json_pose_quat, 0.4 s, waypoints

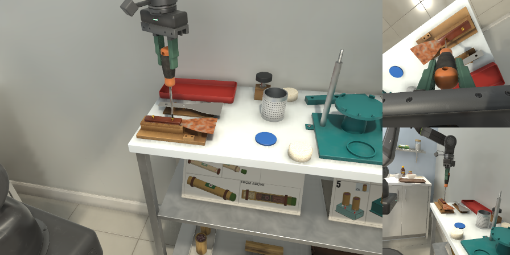R 533 -117 218, 0 0 -100, 31 95 0, 31. Base. Camera -61 -446 492, 74 34 -58, 39 -92 -5
{"arm": {"position": [0.533, -0.117, 0.218], "rotation": [0.001, -0.158, -0.987, -0.001], "gripper": 0.031}, "base": [0.000, 0.000, 0.000]}

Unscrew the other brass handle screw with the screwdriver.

{"arm": {"position": [0.534, -0.118, 0.221], "rotation": [-0.001, -0.183, -0.983, 0.001], "gripper": 0.000}}
